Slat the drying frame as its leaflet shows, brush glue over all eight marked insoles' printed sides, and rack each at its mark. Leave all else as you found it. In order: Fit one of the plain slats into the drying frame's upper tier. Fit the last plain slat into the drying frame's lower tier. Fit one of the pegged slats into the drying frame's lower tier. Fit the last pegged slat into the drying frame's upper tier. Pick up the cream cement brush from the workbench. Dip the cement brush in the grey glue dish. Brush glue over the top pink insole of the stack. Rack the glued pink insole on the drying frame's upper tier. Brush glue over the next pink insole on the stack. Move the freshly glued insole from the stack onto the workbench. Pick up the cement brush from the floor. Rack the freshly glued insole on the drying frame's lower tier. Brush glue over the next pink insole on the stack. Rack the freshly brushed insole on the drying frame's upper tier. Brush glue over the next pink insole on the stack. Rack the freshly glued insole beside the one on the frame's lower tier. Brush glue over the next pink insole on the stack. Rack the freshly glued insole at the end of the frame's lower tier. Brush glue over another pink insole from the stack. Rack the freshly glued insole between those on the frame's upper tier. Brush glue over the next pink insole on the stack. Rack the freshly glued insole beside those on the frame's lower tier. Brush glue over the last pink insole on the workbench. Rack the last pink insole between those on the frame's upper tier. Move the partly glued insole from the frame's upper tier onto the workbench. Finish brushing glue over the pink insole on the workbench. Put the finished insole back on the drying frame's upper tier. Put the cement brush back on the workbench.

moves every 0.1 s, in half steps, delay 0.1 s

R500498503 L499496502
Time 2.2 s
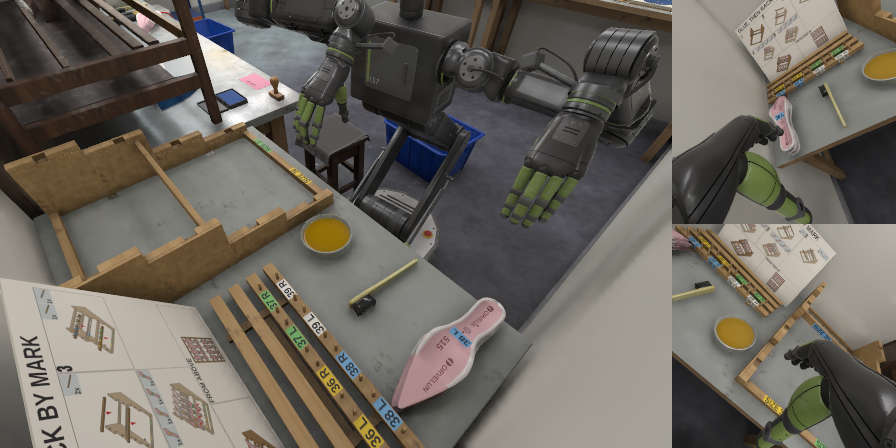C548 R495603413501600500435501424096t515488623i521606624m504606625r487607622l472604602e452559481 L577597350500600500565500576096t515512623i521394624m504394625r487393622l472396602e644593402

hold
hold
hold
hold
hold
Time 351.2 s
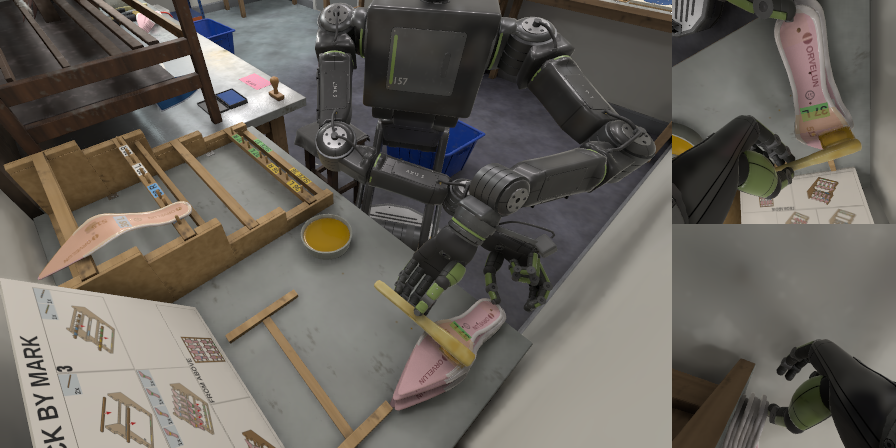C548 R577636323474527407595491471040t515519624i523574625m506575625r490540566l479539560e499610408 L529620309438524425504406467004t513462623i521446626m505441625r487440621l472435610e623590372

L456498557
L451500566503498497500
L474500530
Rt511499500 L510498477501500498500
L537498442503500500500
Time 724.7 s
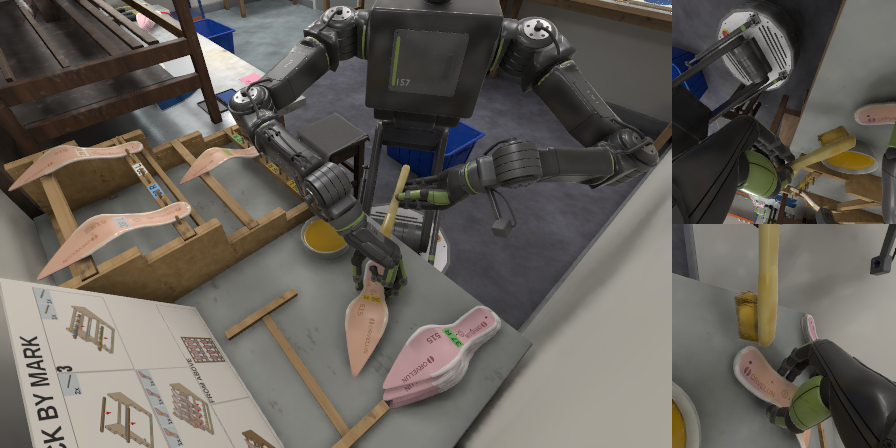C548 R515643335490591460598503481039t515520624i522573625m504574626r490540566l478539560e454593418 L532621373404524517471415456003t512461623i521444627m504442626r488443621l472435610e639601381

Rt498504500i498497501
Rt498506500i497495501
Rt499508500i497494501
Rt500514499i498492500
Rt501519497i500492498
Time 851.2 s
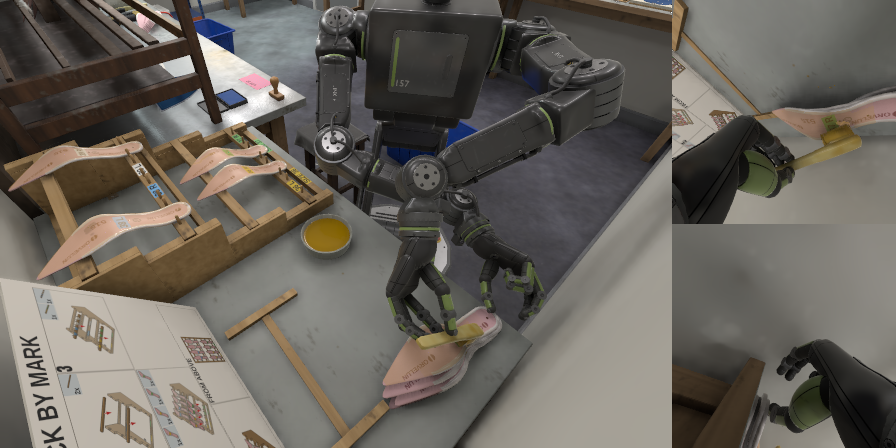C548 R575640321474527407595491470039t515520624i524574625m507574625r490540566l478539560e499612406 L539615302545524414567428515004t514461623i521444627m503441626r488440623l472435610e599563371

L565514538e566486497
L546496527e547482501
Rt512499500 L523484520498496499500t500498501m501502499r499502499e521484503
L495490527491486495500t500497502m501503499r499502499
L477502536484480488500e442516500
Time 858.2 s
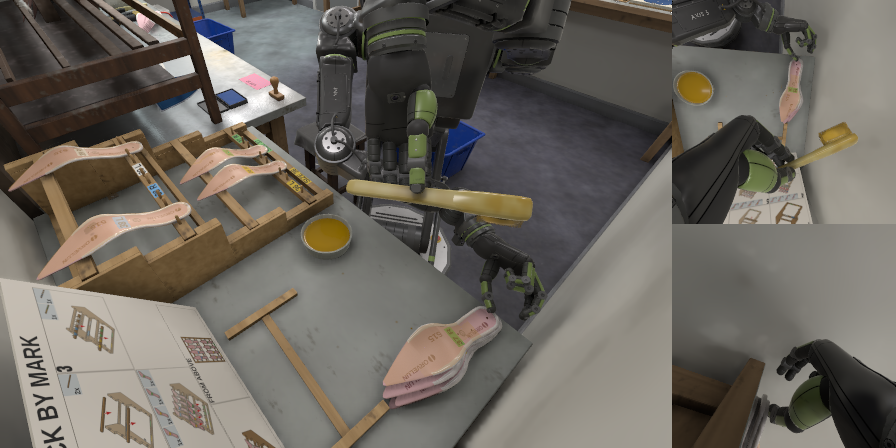C548 R575640321474527407595491470040t514519625i524574625m507574625r490540566l478539560e499612406 L519556314496534406478408468005t514462625i521443627m503441626r487442621l472435610e572540388

Lt501491495r500504500
Lt501490495i501498500m500502499r500501500
Lt500492497i501499500m500503499r500499500
Lt499494500i501498500m500505499r500497500
hold
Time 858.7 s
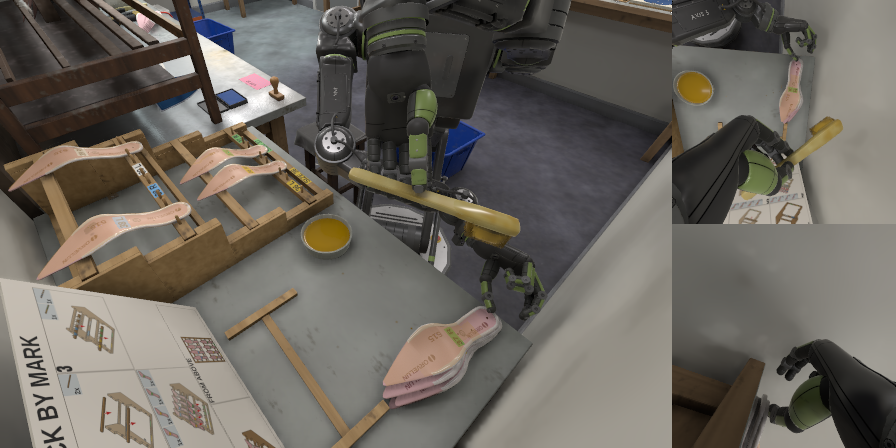C548 R575640321474527407595491470040t514519625i524574625m507574625r490540566l478539560e499612406 L519556314496534406478408468004t516456622i522434629m504440626r487443622l472435610e572540388

hold
hold
hold
hold
hold
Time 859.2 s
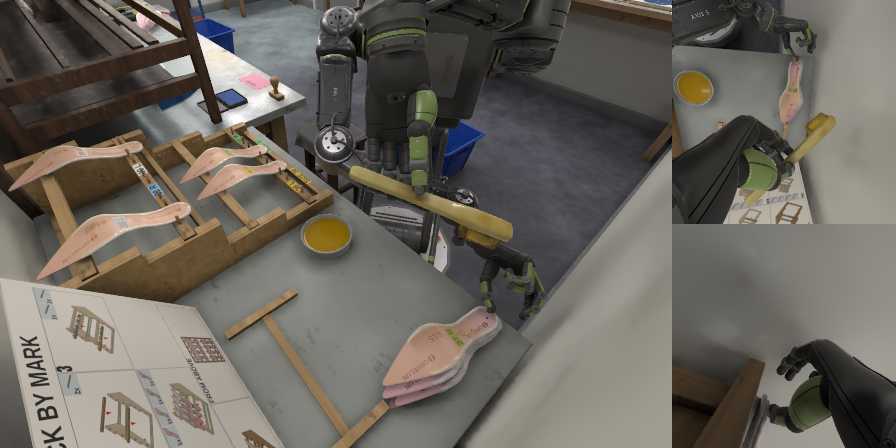C548 R575640321474527407595491470040t514519625i524574625m507574625r490540566l478539560e499612406 L519556314496534406478408468004t516456623i523432629m504441626r487441622l472435610e572540388

hold
Rt508498500
L502500501500502500500
L500504503500504497500
L502506504501506496500
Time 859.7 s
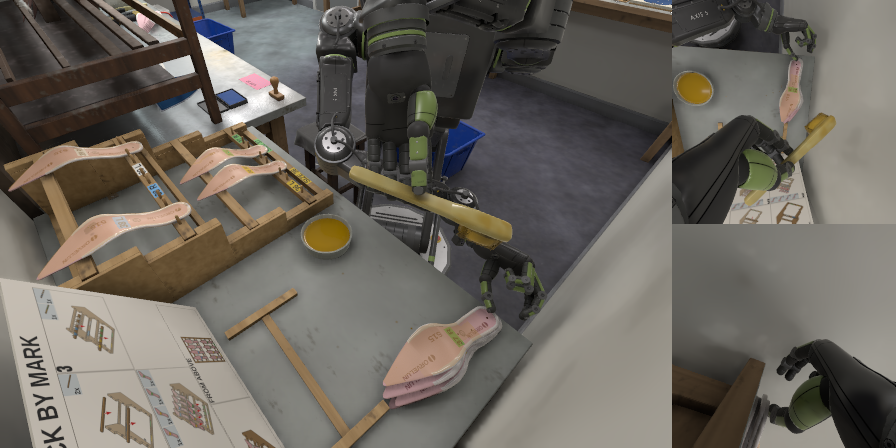C548 R575640321474527407595491470040t514519624i524574625m507574625r490540566l478539560e499612406 L519557314494534406476408468004t516456623i523432629m504441626r487441622l472435610e572540388

Rt508499500 L502506504501506493500
L502508504501510493500
L502516507501516487500
L503524508502522483500
L504528511503526479500
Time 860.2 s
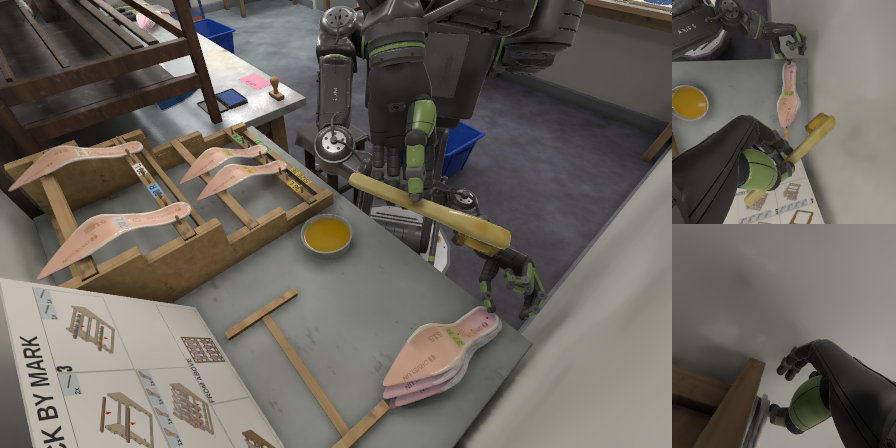C548 R575640321474527407595491470040t514519624i524574625m507574625r490540566l478539560e499612406 L519561315486536408463412471004t516456623i523432629m504441626r487441622l472435610e577541385

L504530511503528476500
L502530510503528476500
L503530508501528477500
L502530510501528477500
L502530510503528476500
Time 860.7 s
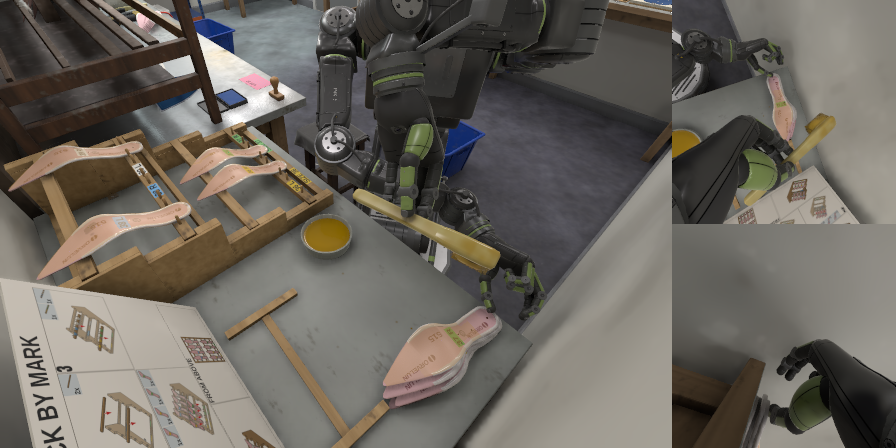C548 R575640321474527407595491470040t514519624i524574625m507574625r490540566l478539560e499612406 L519570318471543414438424483004t516456623i523432629m504441626r487441622l472435610e583543381

Rt508499501 L501530508503528476500
L501530508504528477500
L502530510503530479500
L502528510501530477500
L502528507501528477500
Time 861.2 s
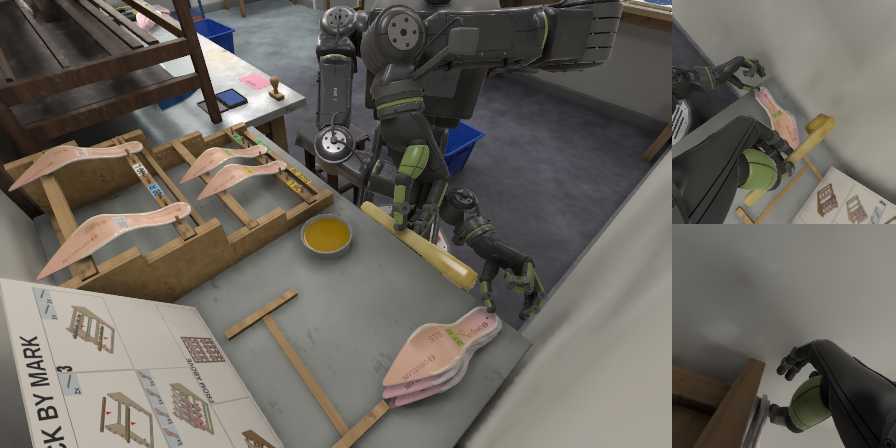C548 R575640321474527407595491470040t514519625i524574625m507574625r490540566l478539560e499612406 L519579320460553425420440501004t516456623i523432629m504441626r487441622l472435610e587545379

L501528508503528476500
L501530508503528476500
L499530507501528477500
L499530507501528477500
L499528510501528477500
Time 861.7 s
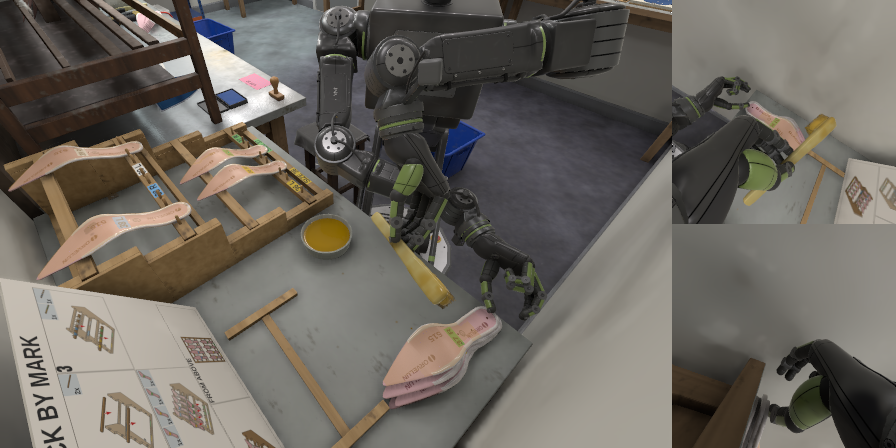C548 R575640321474527407595491470040t514519625i524574625m507574625r490540566l478539560e499612406 L519588322455564438411459522004t516456623i523432629m504441626r487441622l472435610e589546378

L499528510501528477500
L501530508504528477500
L499528507504528477500
L499528507501528477500
Rt509498500 L498528509501528477500t497504500i500501500m500501499r500501500
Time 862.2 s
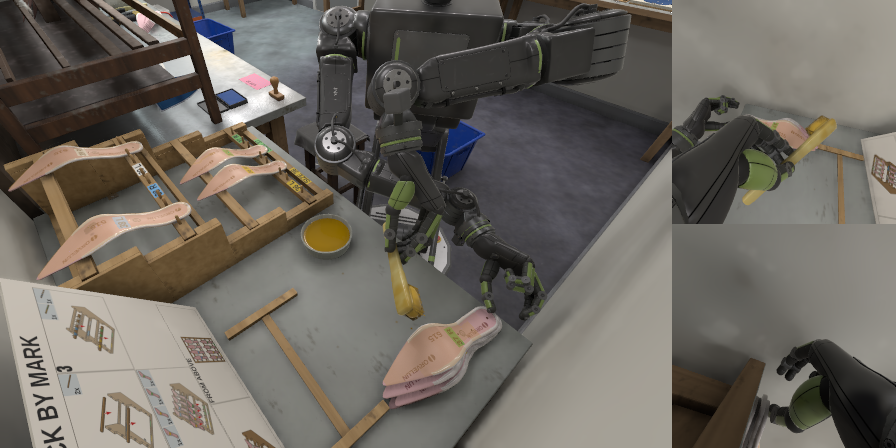C548 R575640321474527407595491470040t514519625i524574625m507574625r490540566l478539560e499612406 L518597325456575452413478545004t516456624i523432629m504441626r487441622l472435610e590548377

L498530509501530477500t496506500i501499500m500502498
L498530509501530477500t495508500i501498500m500503497
L498530509501528477500i501497500
Rt509499500 L498530509503528476500t499501500
L496530510504528477500t501496500m500499501
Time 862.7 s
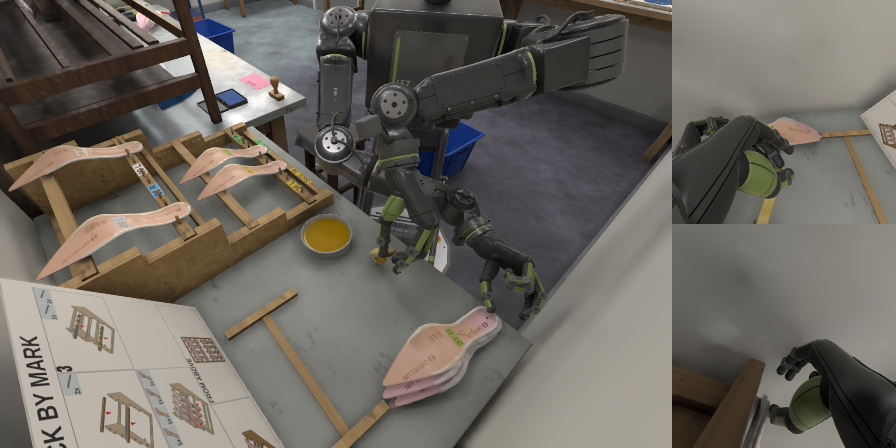C548 R575640321474527407595491470040t514519624i524574625m507574625r490540566l478539560e499612406 L518607327463586465426496567012t511464624i524430629m504444623r487442622l472435610e590550376

L498526509501524480500t502495500
L499514504499514489500t502496500m500498502
L500502503m500499501
hold
L502498501500500500500
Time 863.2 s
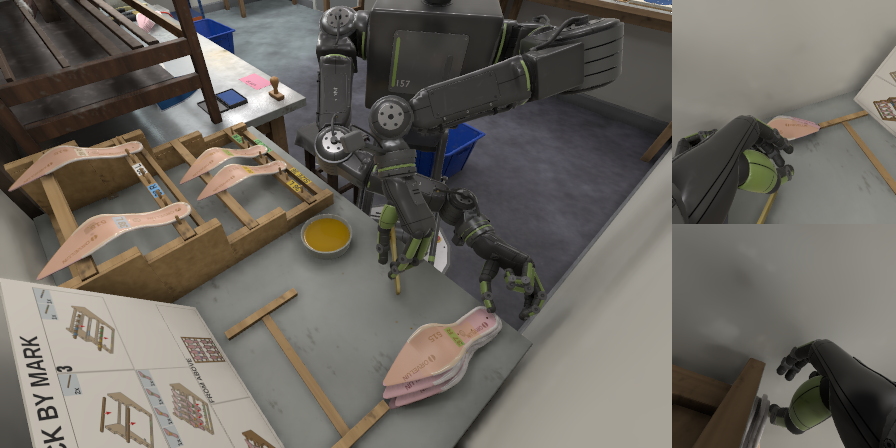C548 R575640321474527407595491470040t514519624i524574625m507574625r490540566l478539560e499612406 L518611328467589469434502575008t513459624i524430629m504442625r487442622l472435610e590551376

hold
hold
R499498502500500500500t509499501
hold
hold
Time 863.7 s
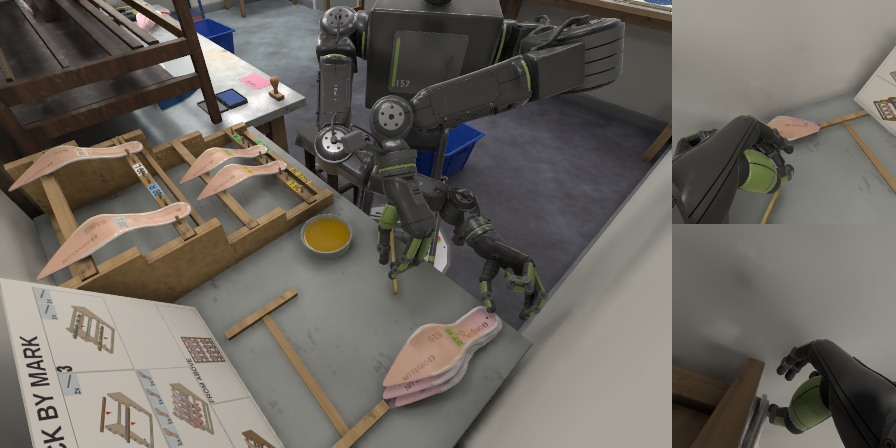C548 R575640321474527407595492471040t516519625i524574625m507574625r490540566l478539560e499611406 L518611328467590470434502575008t513459624i524430629m504442625r487442622l472435610e590551376

R499502502
hold
Rt506500500
hold
hold
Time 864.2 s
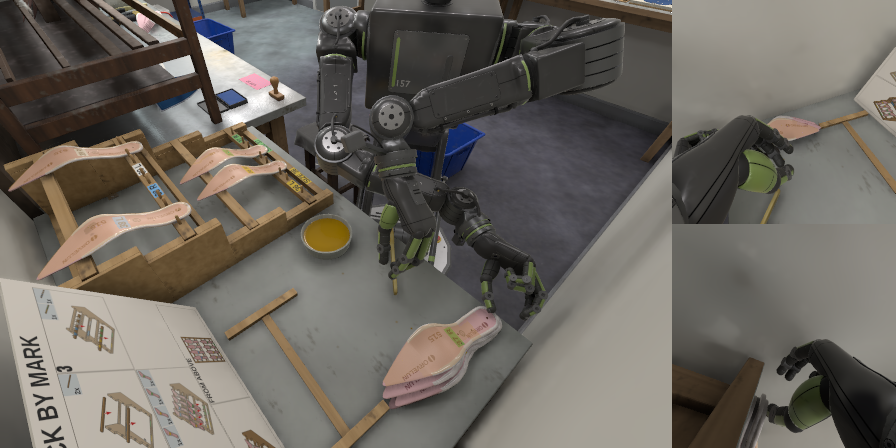C548 R575640321474527407595492470040t516519625i524574625m507574625r490540566l478539560e499611406 L518611328467590470434502575008t513459624i524430629m504442625r487442622l472435610e590551376

hold
Rt505500500
hold
hold
Rt505500500
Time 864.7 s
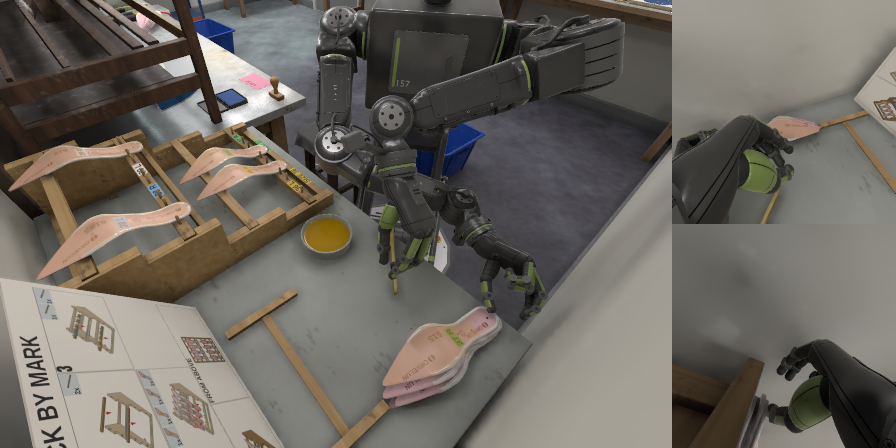C548 R575640321474527407595491470040t516519625i524574625m507574625r490540566l478539560e499611406 L518611328467590470434502575008t513459624i524430629m504442625r487442622l472435610e590551376

hold
Rt504500499
hold
Rt504500500
hold
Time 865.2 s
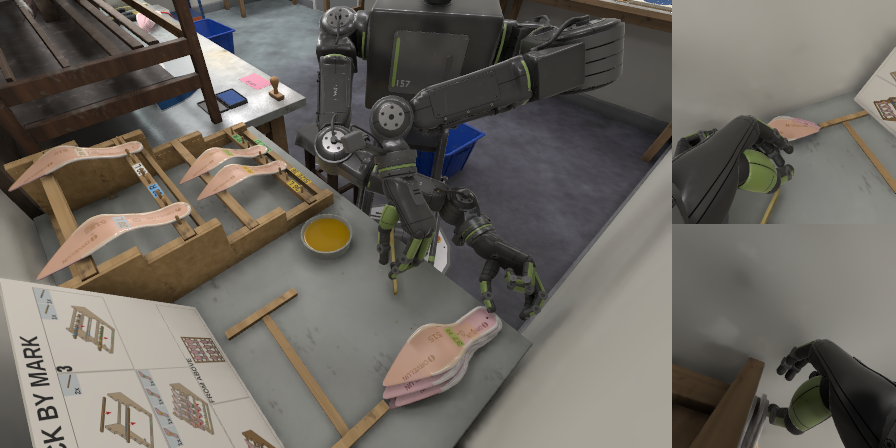C548 R575640321474527407595491470040t515519624i524574625m507574625r490540566l478539560e499611406 L518611328467590470434502575008t513459624i524430629m504442625r487442622l472435610e590551376

hold
hold
hold
Rt504500500
hold
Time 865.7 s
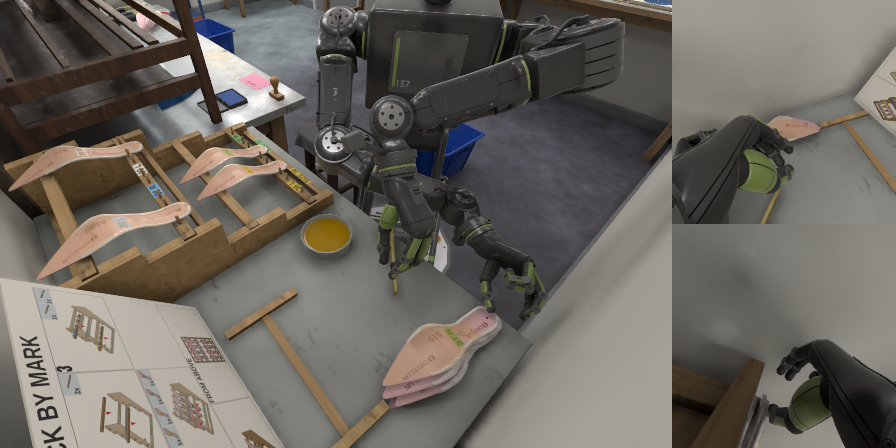C548 R575640321474527407595491470040t515519624i524574625m507574625r490540566l478539560e499611406 L518611328467590470434502575008t513459624i524430629m504442625r487442622l472435610e590551376

hold
hold
hold
Rt503501501
hold
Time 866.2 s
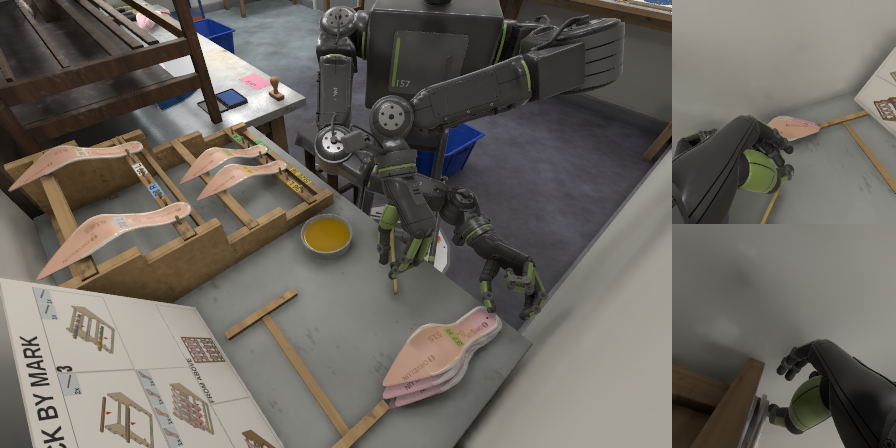C548 R575640321474527407595491470040t515519624i524574625m507574625r490540566l478539560e499611406 L518611328467590470434502575008t513459624i524430629m504442625r487442622l472435610e590551376

hold
hold
hold
hold
hold
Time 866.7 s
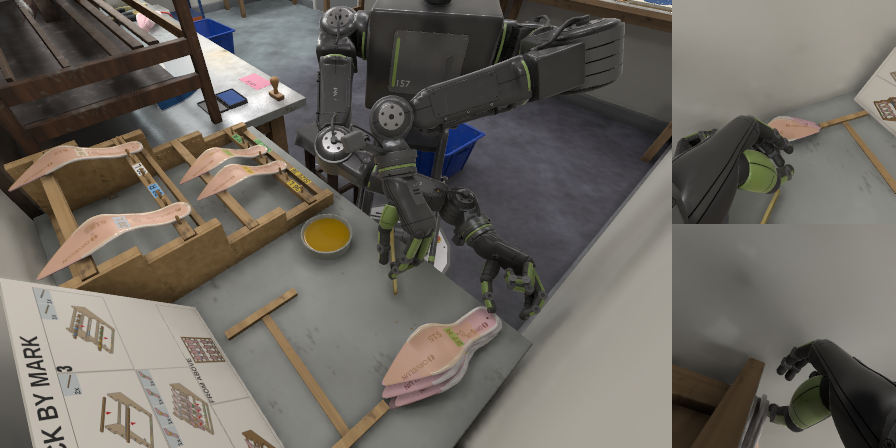C548 R575640321474527407595491470040t515520625i524574625m507574625r490540566l478539560e499612406 L518611328467590470434502575008t513459624i524430629m504442625r487442622l472435610e590551376

hold
hold
Rt503500499
hold
hold
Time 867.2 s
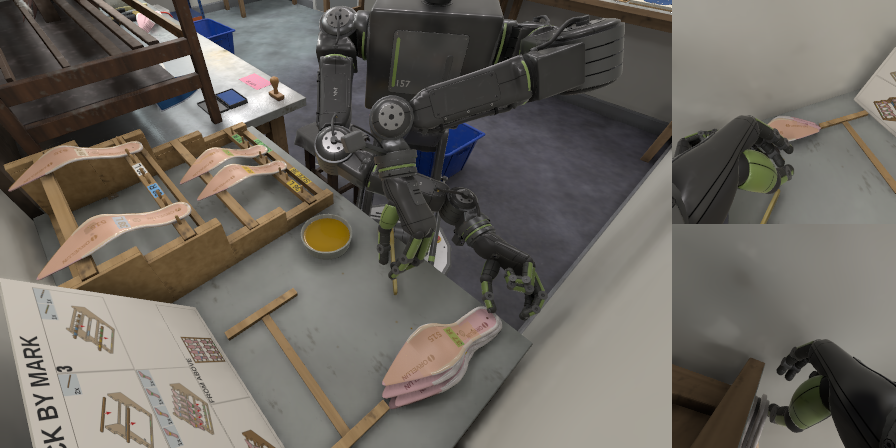C548 R575640321474527407595491470040t515520624i524574625m507574625r490540566l478539560e499612406 L518611328467590470434502575008t513459624i524430629m504442625r487442622l472435610e590551376

hold
hold
hold
hold
hold
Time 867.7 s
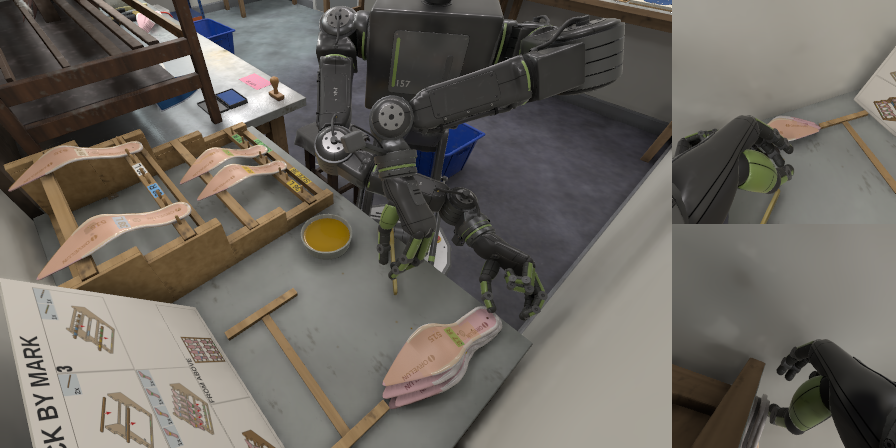C548 R575640321474527407595491470040t514519624i524574625m507574625r490540566l478539560e499612406 L518611328467590470434502575008t513459624i524430629m504442625r487442622l472435610e590551376

Rt504500501
hold
hold
hold
hold
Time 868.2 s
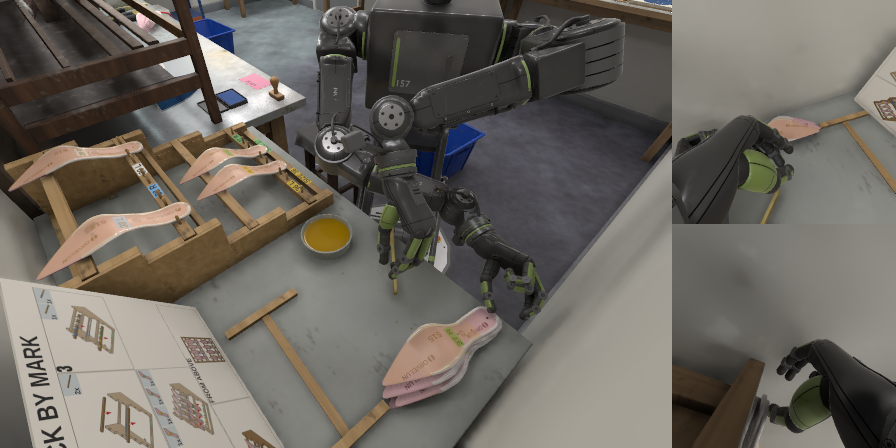C548 R575640321474527407595491470040t515520625i524574625m507574625r490540566l478539560e499612406 L518611328467589470434502575008t513459624i524430629m504442625r487442622l472435610e590551376

hold
hold
hold
Rt504499500
hold
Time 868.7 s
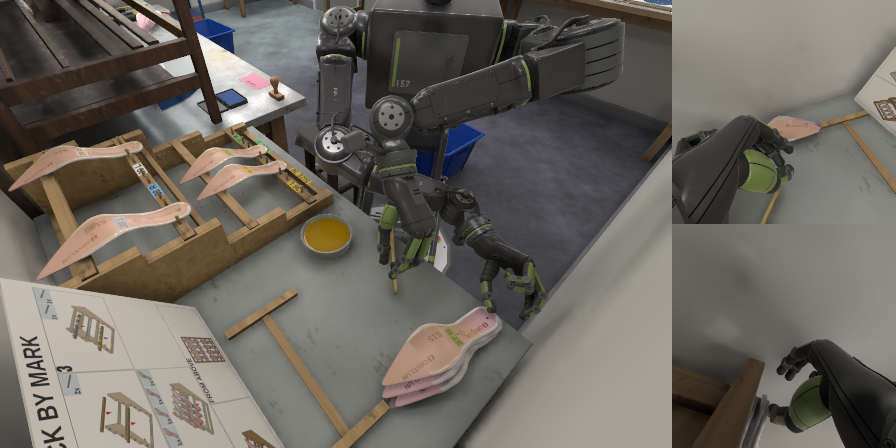C548 R575640321474527407595491470040t515520625i524574625m507574625r490540566l478539560e499612406 L518611328467590470434502575008t513459624i524430629m504442625r487442622l472435610e590551376

hold
hold
hold
hold
hold
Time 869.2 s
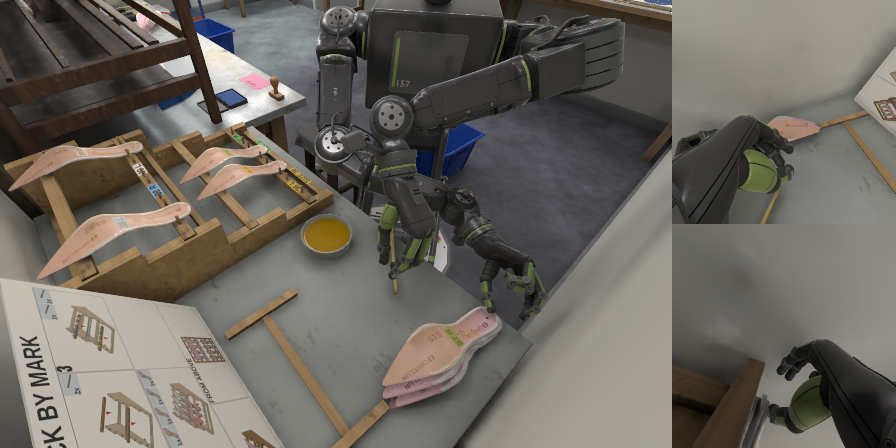C548 R575640321474527407595491470040t515519624i524574625m507574625r490540566l478539560e499612406 L518611328467590470434502575008t513459624i524430629m504442625r487442622l472435610e590551376

hold
hold
L500498506502492507500t502514501i497500498m500492500r500491500l501496500
L502500507504484514500l501495500
L503504505507478519500i498502497m500493500r500492500
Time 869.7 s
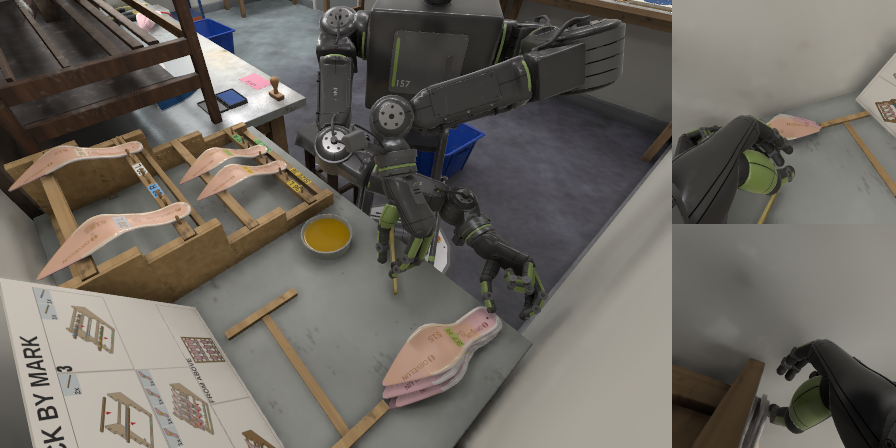C548 R575640321474527407595491470040t515519624i524574625m507574625r490540566l478539560e499612406 L518611329465588469430497571020t515468625i521431627m504436625r487436622l473432610e591551376

L502506504509476524500t500505500i500503498
L502506504509474524500
L502506504509472524500i500501500
L502506504510472525500
L502508504510472525500
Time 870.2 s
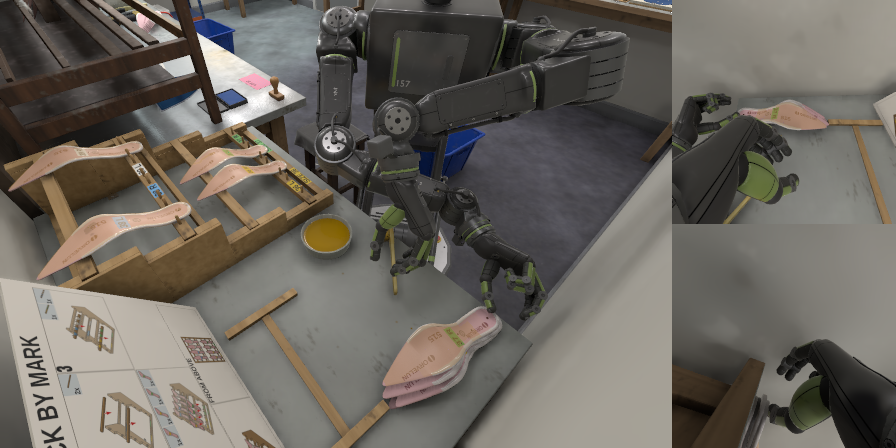C548 R575640321474527407595491470040t515519624i524574625m507574625r490540566l478539560e499612406 L518613329453581466418474551024t515473625i521433626m504433625r487433622l473430610e593555374

L500506503509474524500
L502508504509474524500
L502508504510472522500
L502506504510472522500
L502506504510472522500
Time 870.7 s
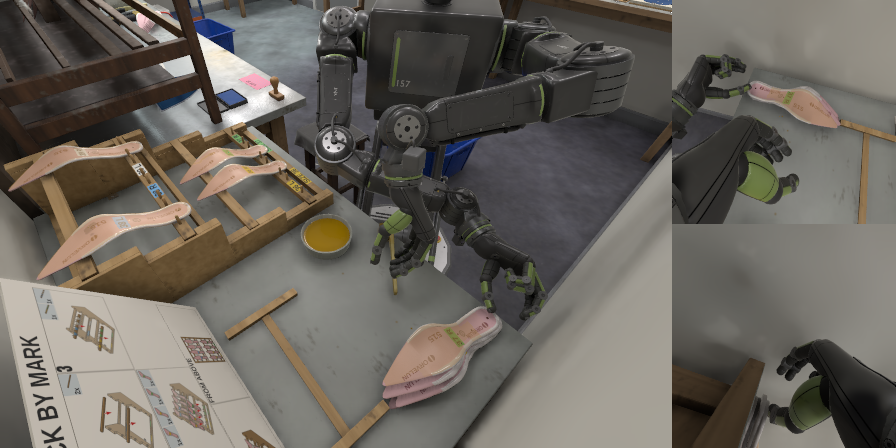C548 R575640321474527407595491470040t515519624i524574625m507574625r490540566l478539560e499612406 L518615330445573459416452526024t515473625i521433626m504433625r487433622l473430610e596559372

L503508505510470522500
L503506505510470522500
L503506505511470520500
L503506505511470520500
L505506507511470518500
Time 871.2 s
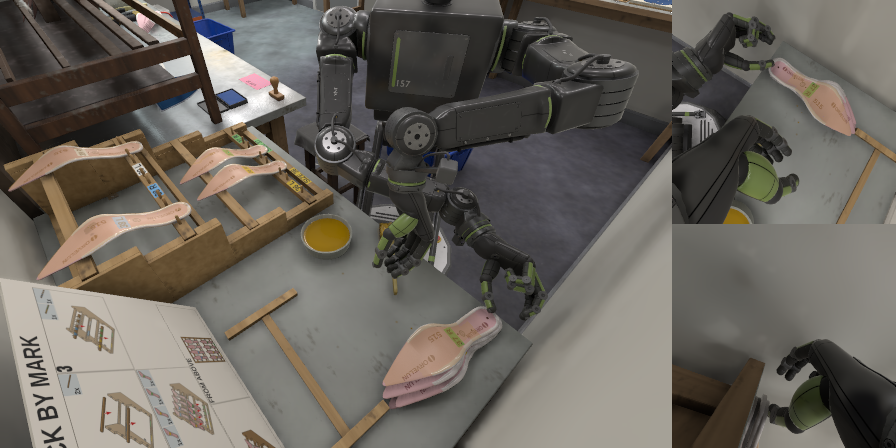C548 R575640321474527407595491470040t515519624i524574625m507574625r490540566l478539560e499612406 L519617330444566450425434497024t515473625i521433626m504433625r487433622l473430610e598563371

L505506507511470518500
L503506505513470519500
L505506507513470519500
L505506507512470516500
L505506507514470515500
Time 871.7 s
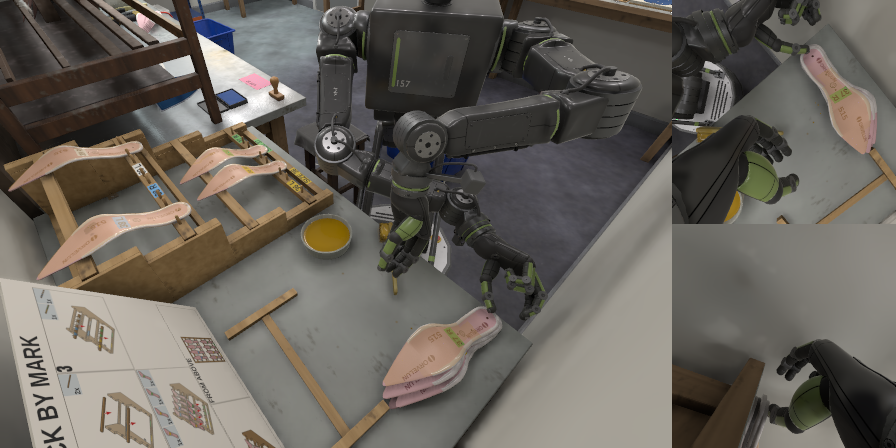C548 R575640321474527407595491470040t515519624i524574625m507574625r490540566l478539560e499612406 L521619331448563442443424469024t515473625i521433626m504433625r487433622l473430610e601567370

L505506507514468515500
L505504507514468515500
L503504508514468515500
L503504508514468515500
Rt505500500 L503504508514468515500
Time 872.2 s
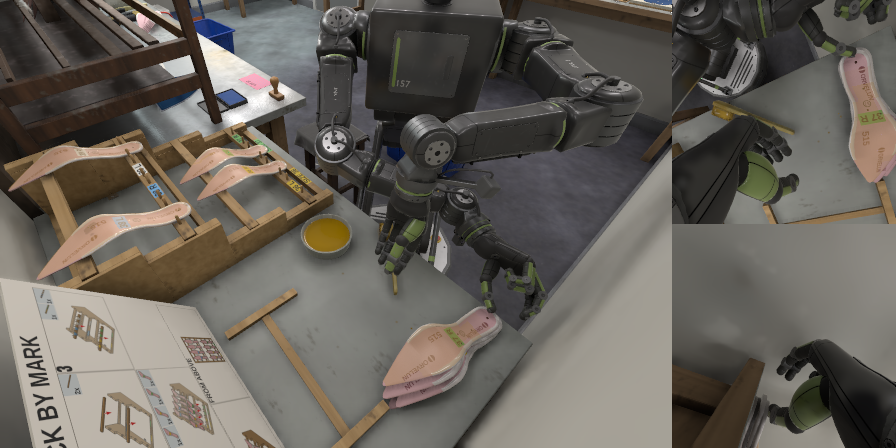C548 R575640321474527407595491470040t515519624i524574625m507574625r490540566l478539560e499612406 L523621333458564436468423445024t515473625i521433626m504433625r487433622l473430610e603570370

L503504508515468513500
L503504508515468513500
L503504508515470513500
L503502508515472510500
L502500507509482505500
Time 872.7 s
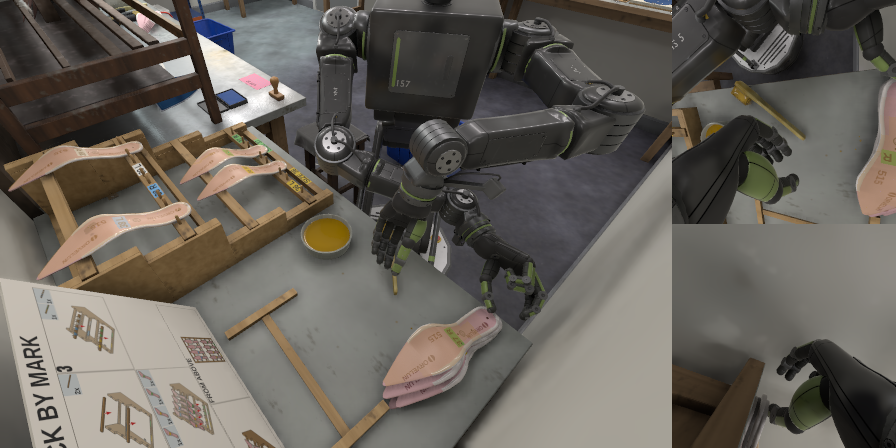C548 R575640321474527407595491470040t515519624i524574625m507574625r490540566l478539560e499612406 L524623334469569434496430429024t515473625i521433626m504433625r487433622l473430610e606573370

L500500503503494503500
L499498502
hold
hold
hold
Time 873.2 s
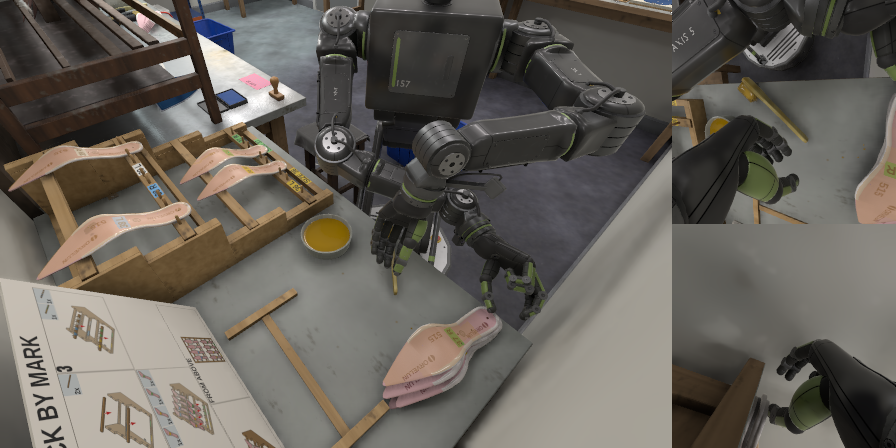C548 R575640321474527407595491470040t515519624i524574625m507574625r490540566l478539560e499611406 L524623334470569434499431428024t515473625i521433626m504433625r487433622l473430610e606573370

L500500506507486504500
L502502510513472509500
L504502511518468510500
L504502511518468510500
L502502510518468510500
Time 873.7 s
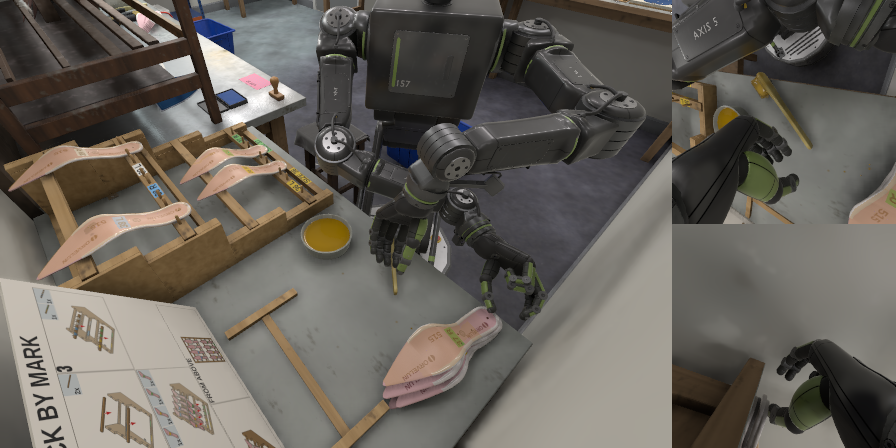C548 R575640321474527407595491470040t515519624i524574625m507574625r490540566l478539560e499611406 L525624336479575437521441422024t515473625i521433626m504433625r487433622l473430610e608575370

Rt504500501 L502502510519470509500
L502500510519470509500
L504500511519468509500
R499500502 L502500510520468507500
L501498508520470507500
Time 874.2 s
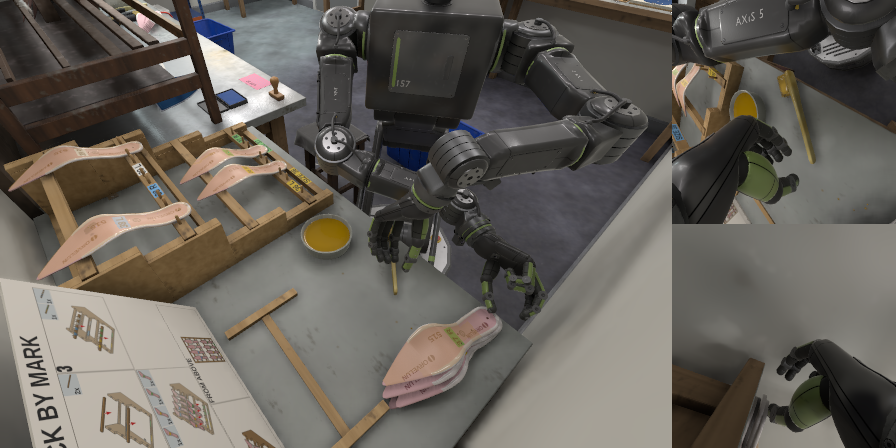C548 R575640321474527407595491470040t515519625i524574625m507574625r490540566l478539560e499612406 L527626339490584447549458423024t515473625i521433626m504433625r487433622l473430610e610578370

Rt504500500 L499498510520470507500
L502498510520468507500
L502496510520468507500
L499494510522470506500
L498494509522470506500
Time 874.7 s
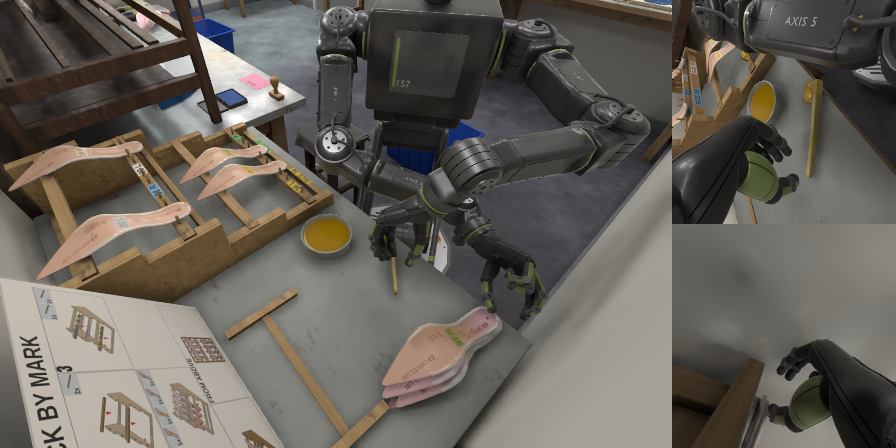C548 R575640321474527407595491470040t515519625i524574625m507574625r490540566l478539560e499612406 L527625342497593463572477435024t515473625i521433626m504433625r487433622l473430610e613580370

Rt504500499 L499496507522470506500
L499496510522472506500
L499494510523472504500
Rt503500500 L499492510523472504500
L499492510523470504500
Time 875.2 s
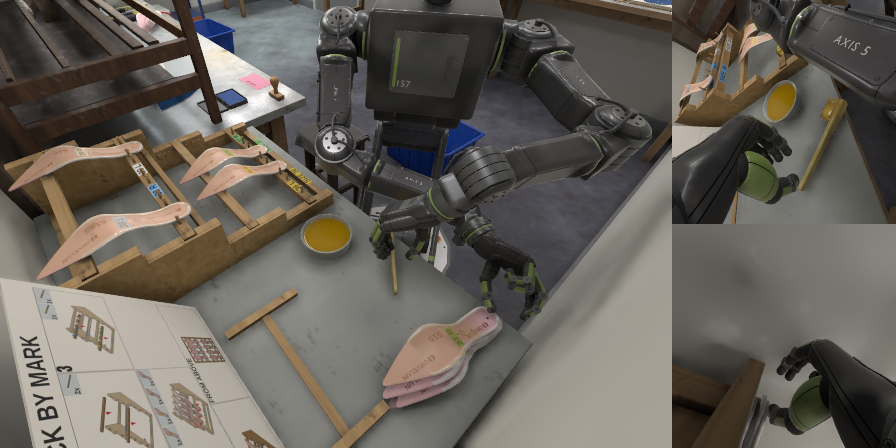C548 R575640321474527407595491470040t515519624i524574625m507574625r490540566l478539560e499611406 L527625345500599484589493454024t515473625i521433626m504433625r487433622l473430610e615582370

L499492510523470504500
L498492509524472505500
L498494509524472505500
L499494510523472504500
Rt504501501 L501494508521474503500
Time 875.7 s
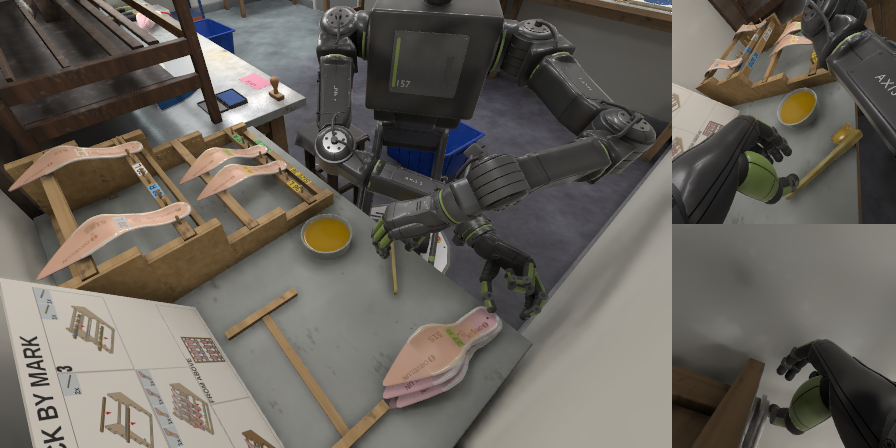C548 R575640321474527407595491470040t514519624i524574625m507574625r490540566l478539560e499612406 L527624348496600506598505480024t515473625i521433626m504433625r487433622l473430610e619584371

L500494506520476504500
L498496506513484503500
L499500504507490501500
L499514504
L500528503
